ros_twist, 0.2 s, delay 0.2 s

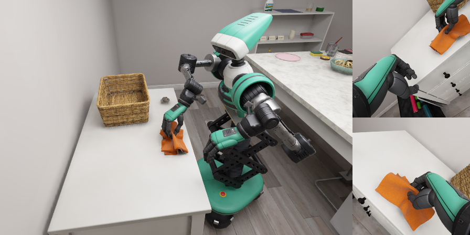R 456 313 39, -2 18 -98, 95 30 4, 0, tips 19 51 118, 21 65 125, 3 61 125, -12 60 120, -28 60 109. L 344 525 100, 14 -2 -99, -98 16 -14, 17, tips 15 -21 124, 22 -50 125, 4 -57 125, -12 -74 122, -28 -75 109. Camera 565 1049 634, -13 -82 -56, -99 15 1

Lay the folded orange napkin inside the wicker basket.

right_twist: {linear: {x: 0.009, y: -0.030, z: 0.088}, angular: {x: 0.00, y: 0.00, z: 0.00}}
right_gripper: {position: 0.000}
right_thumb: {thumb_x: 0.001, thumb_y: 0.005, thumb_z: -0.003}
right_index: {index_x: -0.002, index_y: -0.006, index_z: 0.000}
right_middle: {middle_x: 0.001, middle_y: -0.006, middle_z: 0.001}
right_ring: {ring_x: 0.000, ring_y: 0.000, ring_z: 0.000}
right_little: {little_x: 0.000, little_y: 0.000, little_z: 0.000}
left_twist: {linear: {x: 0.000, y: 0.000, z: 0.000}, angular: {x: 0.00, y: 0.00, z: 0.00}}
left_gripper: {position: 0.017}
left_thumb: {thumb_x: 0.000, thumb_y: 0.000, thumb_z: 0.000}
left_index: {index_x: 0.000, index_y: 0.000, index_z: 0.000}
left_middle: {middle_x: 0.000, middle_y: 0.000, middle_z: 0.000}
left_ring: {ring_x: 0.000, ring_y: 0.000, ring_z: 0.000}
left_little: {little_x: 0.000, little_y: 0.000, little_z: 0.000}
